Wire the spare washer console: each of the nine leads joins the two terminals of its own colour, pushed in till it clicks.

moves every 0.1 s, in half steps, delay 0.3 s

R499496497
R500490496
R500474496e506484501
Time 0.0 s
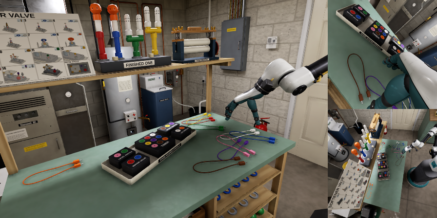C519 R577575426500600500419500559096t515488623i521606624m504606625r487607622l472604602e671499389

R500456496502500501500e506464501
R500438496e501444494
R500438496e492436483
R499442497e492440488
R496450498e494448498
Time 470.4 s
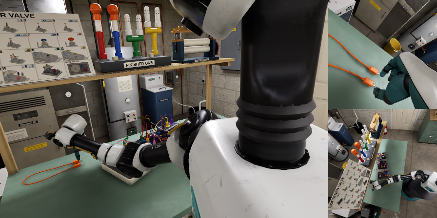C519 R390621447500600500448500585016t515525625i515568625m506544574r490540566l479540559e471590387

hold
R488502495
R479510492501502502500
R479520492
R488524495
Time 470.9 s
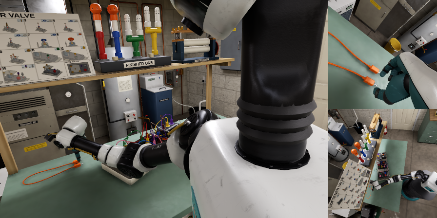C519 R390622447500600500448500585016t515525625i515568625m506544574r490540566l479540559e472591387

R497528499
R502526499
R504524499
R503518497
R503510495
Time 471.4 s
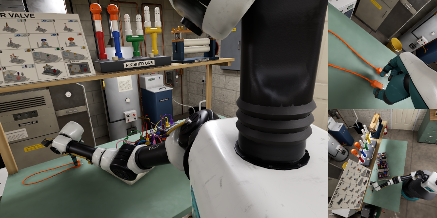C519 R386628446500600500448500586016t515525625i515568625m506544574r490540566l479540559e467590384

hold
hold
hold
hold
hold
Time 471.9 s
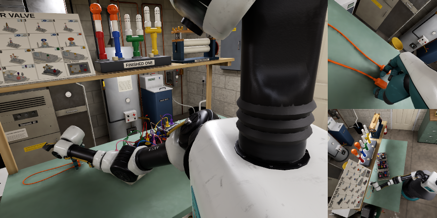C519 R386632446500600500448500586016t515525625i515568625m506544574r490540566l479540559e468591383

R504494499
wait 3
Rt500506500i500496500
hold
Rt500505500i500496500
Rt500505500i500495500
Rt500505500
Rt500505500i500495500
Rt500505500i501495500
Rt500502499i500498499
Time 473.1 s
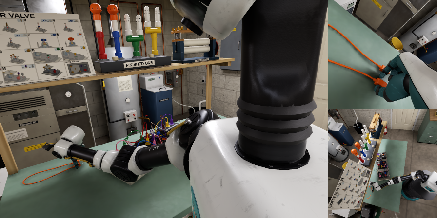C519 R386632446500600500448500586007t515531625i515564625m506544574r490540566l479540559e468591383

Rt501506498i501494498m500500498r500500499l500500499
Rt501509497i501492497m500500497r500500497l500500497
Rm500500497
Ri501492497m500500497r500500497
Rm500500497r500500497l501501498
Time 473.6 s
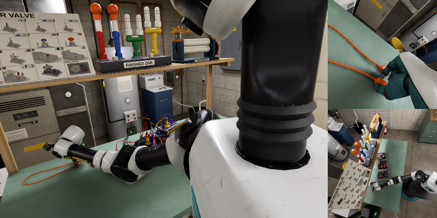C519 R386632446500600500448500586002t515535625i516560625m506544574r490540566l479540559e468591383

Ri501492498m500500497l501501498
Rm500500497r500500497l500500498
R503492497m500500497l500500498
R503480497m500500497r500501497l500500498
R506464494500498500500
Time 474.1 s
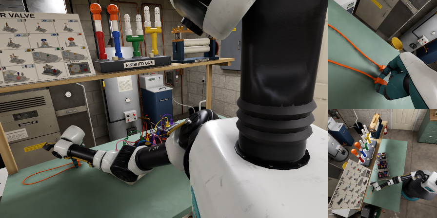C519 R386632446500600500448500586002t515535624i516560625m507544569r490540561l479540555e468591383

R515452481494488500500m500500497r500501498l500501498
R528448462489478497500
R543456442482462497500m500501498r499501499
R553464422478448497500
R560470412476436497500
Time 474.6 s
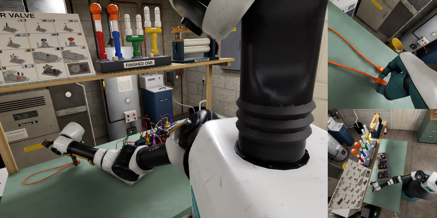C519 R386627445500600499446501584002t515535624i516560625m507544565r490541558l479541552e469591385

R562472405475430500500r500501499
R562474405477426501500
R559474408480426502500
R556474411483424505500
R554474413483424507500
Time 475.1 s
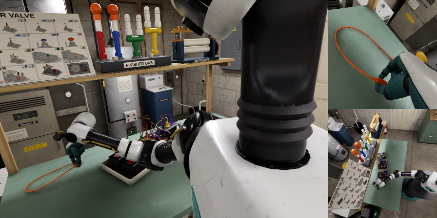C519 R398619427506599484416514553002t515535624i516560625m507545563r490542556l478541551e490593400

R553476416483426507500
R550476419484426509500
R548476420485426511500
R549476422485426513500
R547476422485426513500
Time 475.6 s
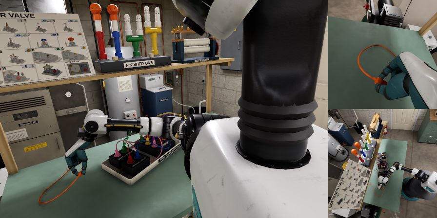C519 R412614405515596478401513491002t515535624i516560625m507545563r490543556l478541551e509573416

R547476424484426516500
R545478425482426516500
R546478427481426514500
R546478427480426515500
R544480427478428515500
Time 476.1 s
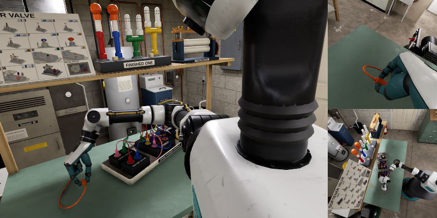C519 R424610386519596478425500434002t515535624i516560625m507545563r490543556l478541551e511563419

R541484437480434515500
R534492447483444514500
R516510478496466514500
R497532511509492514500
R477554547522516516500
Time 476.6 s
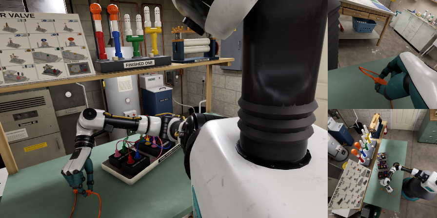C519 R435606369521594475477480405002t515535624i516560625m507545563r490543556l478541551e505577414

R466568565531532518500
R460570573533536519500
R460564572531534518500
R459550570521524512500
R460538565513514508500
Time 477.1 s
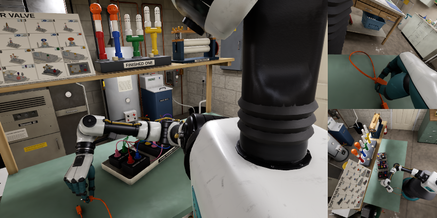C519 R432617376509599487481489402002t515535624i516560625m507545563r490543556l478541551e508579414

R462530558
R467524548
R477520534
R488514521
R496506508
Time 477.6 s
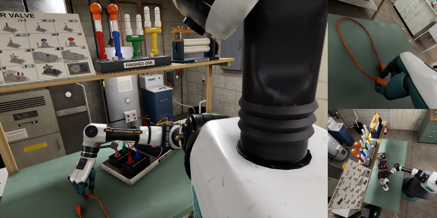C519 R423628392500600499467500405002t515535624i516560625m507545563r490543556l478541551e506585411

R500500500
hold
hold
hold
hold
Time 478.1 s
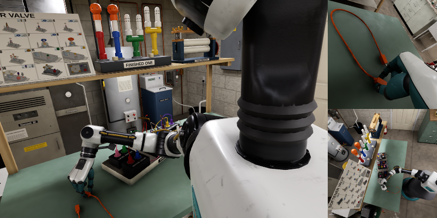C519 R419632397500600500468500405002t515535624i516560625m507545563r490543556l478541551e502589407

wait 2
Rt501505499i501495499
Rt500501500i500499500
Rt500498500i500502500
Rt500496500i500504500
Rt500490499i500509499m500500502r500499502l500499502
Ri499507500m500498504r500499504l500499503
Rt500495500m500498507
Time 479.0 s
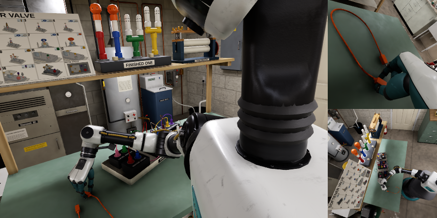C519 R419632397500600500467500405005t515534625i516561626m507545563r490543556l478541551e502589407

Ri499500500m500499508r500499506l501499505
Ri500499500
Rm499500502r500499505l501499504
Rm499500502r500500502l500500502
Rr500500502l500500502
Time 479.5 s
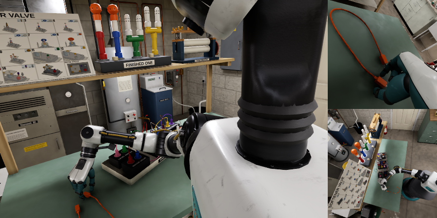C519 R419632397500600500467500405016t515525624i515569626m507543571r490541562l479540556e502589407

R499494498
R501486497
R501474497
R502460499
R496450501
R490448503
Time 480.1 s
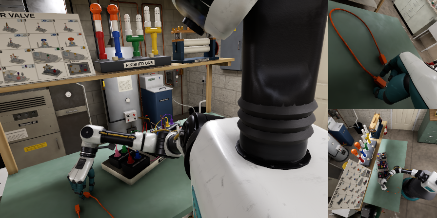C519 R419631397500600500468500405015t515525625i515568626m506543574r490540566l479539560e502588408

R483454507
R480466509
R482476508
hold
hold
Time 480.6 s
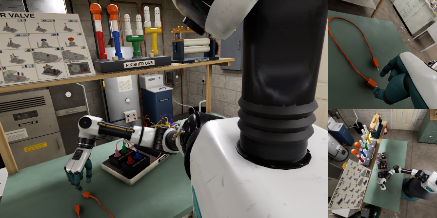C519 R416620399500600500467500405015t515525625i515568626m506543574r490540566l479539560e497586408

hold
R482502483505516496500
R461508462510534493500
R439512440515552489500
R430508430516564491500
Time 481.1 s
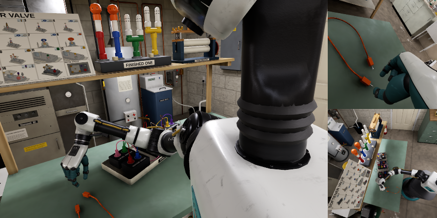C519 R414619400500600500467500405015t515525625i515568626m506543574r490540566l479539560e495586407

R428496424515572493500
R437486428510574497500
R449478432506576500500
R460474439503576503500
R468472445498576507500
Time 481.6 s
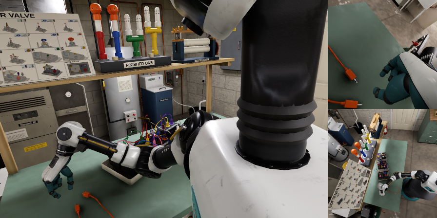C519 R401621387509599508431512428015t515525625i515568626m506543574r490540566l479539560e483599390

R476472451494576508500
R485474461492574509500
R493474464491574511500
R502478474489574512500
R508480479488574514500
